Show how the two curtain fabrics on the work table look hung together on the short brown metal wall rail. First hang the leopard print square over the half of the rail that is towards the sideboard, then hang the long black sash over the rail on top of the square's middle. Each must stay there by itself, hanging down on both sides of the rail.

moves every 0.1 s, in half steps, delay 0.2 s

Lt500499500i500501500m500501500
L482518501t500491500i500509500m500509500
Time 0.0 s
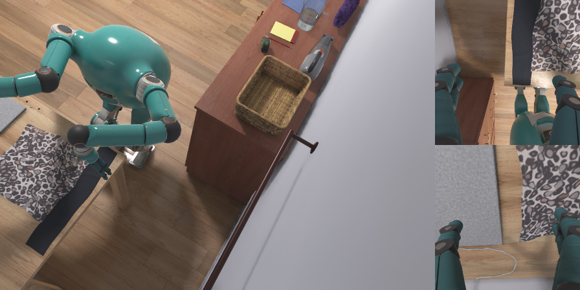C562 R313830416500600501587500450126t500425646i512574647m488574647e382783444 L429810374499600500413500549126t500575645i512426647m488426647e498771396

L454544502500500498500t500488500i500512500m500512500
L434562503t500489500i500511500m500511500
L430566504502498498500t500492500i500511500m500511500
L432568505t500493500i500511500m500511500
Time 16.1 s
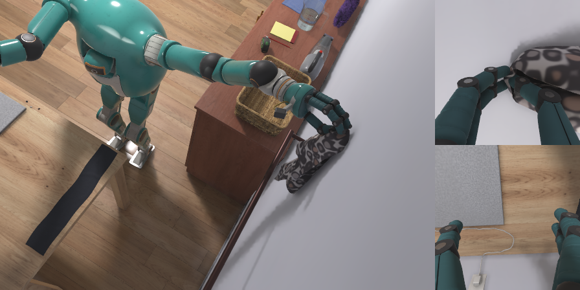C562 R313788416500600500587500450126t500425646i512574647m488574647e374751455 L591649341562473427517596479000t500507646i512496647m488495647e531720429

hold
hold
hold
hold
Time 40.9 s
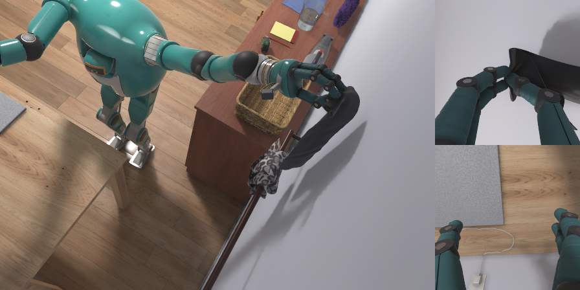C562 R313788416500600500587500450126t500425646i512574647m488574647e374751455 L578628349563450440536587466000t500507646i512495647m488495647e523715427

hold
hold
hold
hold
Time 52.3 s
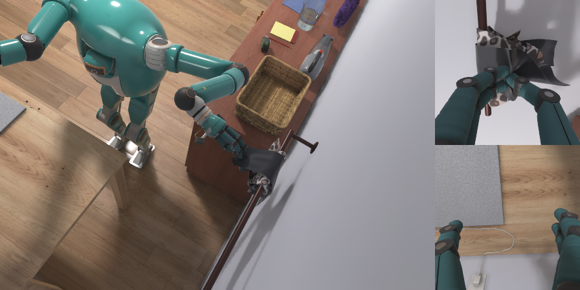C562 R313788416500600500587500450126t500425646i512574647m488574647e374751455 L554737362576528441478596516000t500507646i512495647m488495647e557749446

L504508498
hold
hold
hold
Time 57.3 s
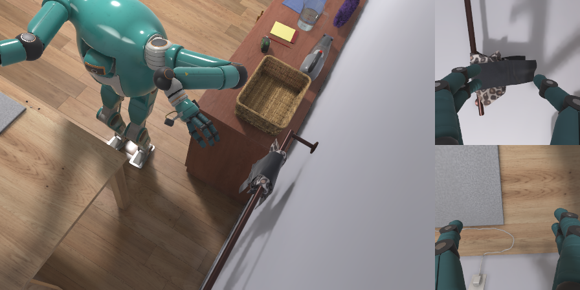C562 R313788416500600500587500450126t500425646i512574647m488574647e374751455 L529737370562537431475593528075t500547645i512455647m488455647e554744442

done
